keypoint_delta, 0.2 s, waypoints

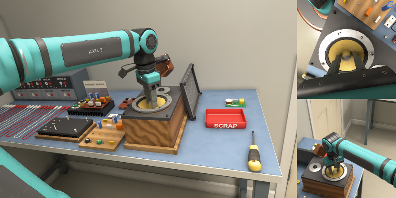R -38 326 677, 0 100 0, -43 0 90, 38. Camera 476, -6 42 91, 99 15 0

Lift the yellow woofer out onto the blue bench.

R500500500484500534516500466
